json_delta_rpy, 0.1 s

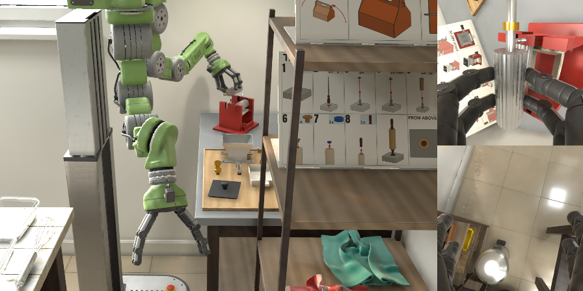R 238 -770 216, 13 -48 -87, -96 -29 1, 126, tips 18 -74 147, 18 74 147, -18 74 147, -18 -74 147. L 409 523 183, 55 -36 -75, -65 37 -66, 28, tips 18 21 145, 18 -23 146, -18 -22 146, -18 22 145. Base. Camera 329 -1690 869, 1 92 -40, 100 0 2

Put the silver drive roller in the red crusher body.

{"left": {"position": {"x": -1.8, "y": 2.1, "z": -3.4}, "rotation": {"roll": -0.1, "pitch": -0.3, "yaw": -0.1}, "grip": 0.11}}
